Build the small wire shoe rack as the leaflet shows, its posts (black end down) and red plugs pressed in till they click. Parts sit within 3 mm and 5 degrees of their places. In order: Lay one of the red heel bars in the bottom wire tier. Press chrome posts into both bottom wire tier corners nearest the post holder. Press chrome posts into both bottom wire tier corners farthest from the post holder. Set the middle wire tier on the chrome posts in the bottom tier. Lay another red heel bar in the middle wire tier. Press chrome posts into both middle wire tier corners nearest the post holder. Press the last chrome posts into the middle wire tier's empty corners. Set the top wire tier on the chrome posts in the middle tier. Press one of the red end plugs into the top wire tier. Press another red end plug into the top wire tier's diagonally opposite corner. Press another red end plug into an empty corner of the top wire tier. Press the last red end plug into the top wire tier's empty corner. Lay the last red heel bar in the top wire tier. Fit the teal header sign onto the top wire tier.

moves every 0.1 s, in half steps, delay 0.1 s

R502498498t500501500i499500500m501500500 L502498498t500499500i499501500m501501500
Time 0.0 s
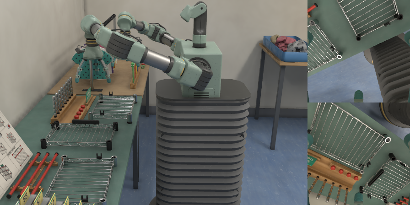C520 R464630769500600500499500400142t500418647i571541647m429541647e509596817 L436620664500600500501500600142t500582647i571459647m429459647e474571605

Rt500509500i492496500m508496500 L498504490500494500500t500491500i492505500m508505500
Rt500512500i490494500m510494500 L490516478502486502500t500488500i490506500m510506500
Rt500511500i491494500m509494500 L479532458502474502500t500489500i490505500m510505500
Rt500507499i491495499m509495499 L469546439504464504500t500492500i491505500m510505500
R502496496t500506500i491495500m509495500 L462556425504456504500t500494500i490505500m510505500
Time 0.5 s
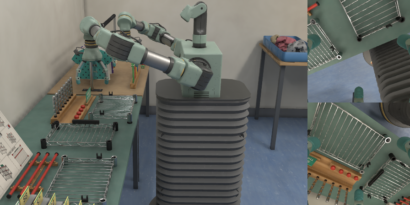C520 R464630769500600500499500400124t500430647i561535647m439535647e509596817 L435622662499600500495500600124t500570647i561465647m439465647e474572603

Rt500505500i491495500m509495500 L458562421504452504500t500495500i490506500m509506500
Rt500506500i490494500m510494500 L458564419504450504500t500494500i491506500m509506500
Rt500507500i490494500m510494500 L458564419504448504500t500493500i490506500m510506500
Rt500508500i490494500m510494500 L458564419504448504500t500492500i490506500m510506500
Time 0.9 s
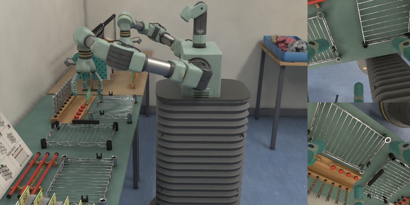C520 R464630769500600500499500400102t500437647i550529647m450529647e509596817 L428632650497600502470497595101t500562647i549472647m451472647e474580594

Rt500508500i490494500m510494500 L458566419504448504500t500492500i490506500m510506500
Rt500508500i490494500m510494500 L458566419504450504500t500492500i490506500m510506500
Rt500508500i490494500m510494500 L458564419504450504500t500492500i489506500m511506500
Rt500509500i489494500m511494500 L456564419504450504500t500491500i489506500m511506500
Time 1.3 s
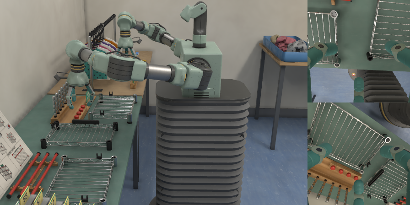C520 R464630769500600500499500400073t500449647i536521647m464521647e509596817 L419645635494600503441494580073t500551647i536480647m464480647e476591585

Rt500512500i489494500m511494500 L456564421504450506500t500489500i489506500m511506500
Rt500512500i489494500m511494500 L458564421504450506500t500488500i489506500m511506500
Rt500512500i495497500m505497500 L458564421504450506500t500487500i495503500m505503500
Rt500512500i495497500m505497500 L458564419504448504500t500487499i496503499m504503499
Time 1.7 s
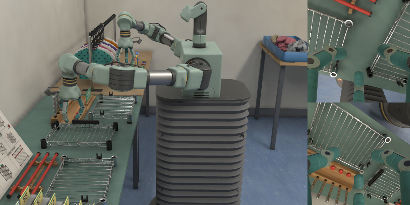C520 R464630769500600500499500400045t500463647i523514647m477514647e509596817 L412656622491599504421490560044t500537647i523487647m477487647e477599581

Rt500512500 L458564421504450504500t500493499
Rt500510496i485491493m515491493 L458564421502448504500t500490496i484509493m516509493
Rt500503500i499499500m501499500 L458564421502450506500t500497500i499500500m501500500
Rt500501501 L458562423502450506500t500498501
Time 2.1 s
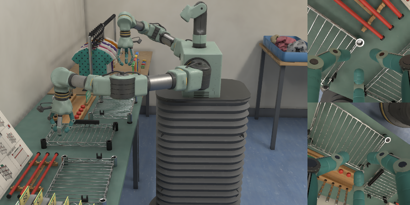C520 R464630769500600500499500400027t500476646i517510646m483510646e509596817 L405665611488599503408488538028t500526645i518490645m482490645e477604580

L460560425504452504500t500499502
Ri503502501m497502501 L463552433504458504500t500490496i488507494m512507494
L471542447502466504500t500480490i473515483m527515483
L483528466500476504500t500502501i503498501m497498501
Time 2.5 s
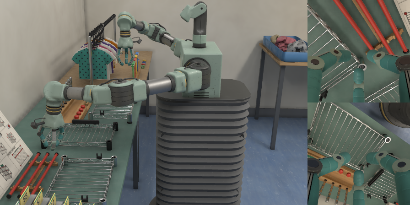C520 R464630769500600500499500400029t500477647i520511647m480511647e509596817 L397676597485599501401485509014t500518644i512493643m488493643e475613583

L492512482500488502500
Li513491507m487491507
hold
hold
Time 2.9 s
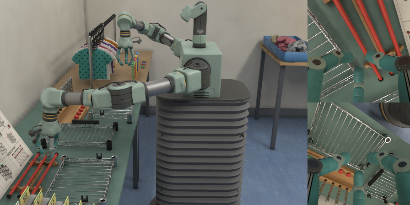C520 R464630769500600500499500400030t500477647i520512647m480512647e509596817 L395679594484599500401484501025t500522646i517490646m483490646e474614584

hold
L504498500
hold
R504496498
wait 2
R504496500
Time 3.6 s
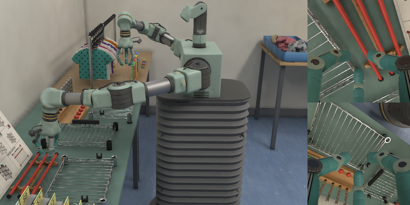C520 R464630769500600500499500400030t500477647i520512647m480512647e509596817 L395679594484599500401484501029t500523646i519489647m481489647e475614584

hold
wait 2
B504502499
B514507497
B527512494
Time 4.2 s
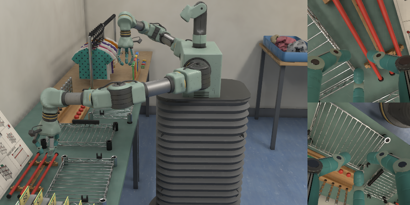C520 R465630769500600500499500400030t500477647i520512647m480512647e508596817 L395679594484599500401484502029t500523646i519489647m481489647e474614583

R492500494 B537516491
B540518491
B535516492
B523511495
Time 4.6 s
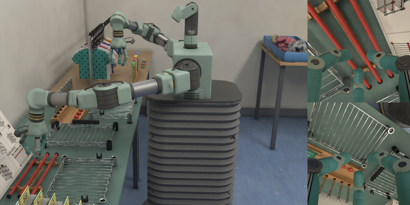C520 R450630764501600500497500400030t500477647i520512647m480512647e495596811 L377680592485599501401485504029t500523646i519489647m481489647e454614579

hold
hold
hold
hold
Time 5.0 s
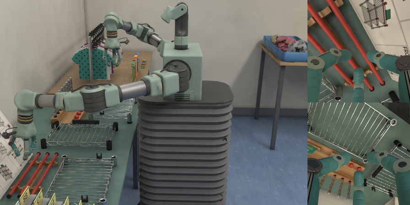C520 R448629763500600500496500400030t500477647i520512647m480512647e494596811 L373679590484599501401484505029t500523646i519489647m481489647e453613577

hold
hold
hold
hold
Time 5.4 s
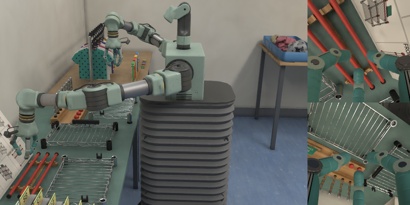C520 R447630763500600500496500400030t500477647i520512647m480512647e493596811 L373680591485599501401485505029t500523646i519489647m481489647e452614578

hold
hold
hold
hold
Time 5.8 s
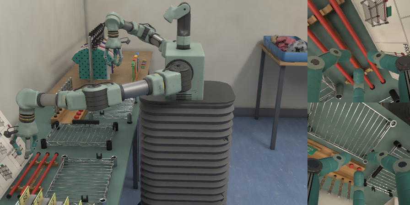C520 R448630764500600500496500400030t500477647i520512647m480512647e494596811 L374679591484599501401484505029t500523646i519489647m481489647e452614578

hold
L502514500
L502532500
L500558502
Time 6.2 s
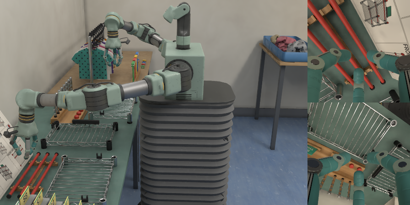C520 R448630763500600500496500400030t500477647i520512647m480512647e494596811 L373680591484599501401484505029t500523646i519489647m481489647e452614578

L500574502
L500578502
L500570500
L500554500
